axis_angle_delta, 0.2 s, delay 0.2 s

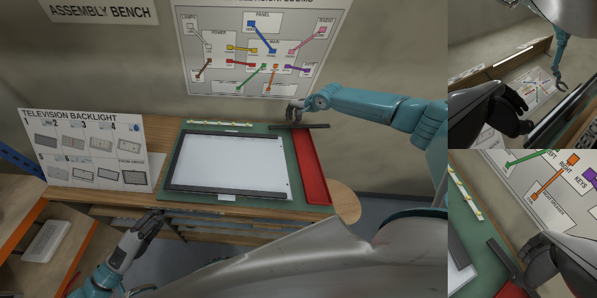R 544 -504 100, 0 -2 -100, 99 -15 0, 30, tips 15 24 124, 21 70 125, 4 69 125. L 302 99 112, 56 -66 -50, -33 38 -87, 20, tips 15 -29 124, 21 -64 125, 4 -64 125. Base. Head -20 52. Camera 113 -26 620, 58 -21 -79, -34 -94 0

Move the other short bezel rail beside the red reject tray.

right position: 0.3 10.0 0.0; rotation: 0.03 0.02 1.00 14.7; gripper: 3.0; thumb: 0.0 -0.1 0.0; index: 0.0 0.1 0.0; middle: 0.0 0.0 0.0
left position: 0.0 0.0 0.0; gripper: 2.0; thumb: 0.0 0.0 0.0; index: 0.0 0.0 0.0; middle: 0.0 0.0 0.1
base: 0.0 0.0 0.0
head: 0.1 0.0
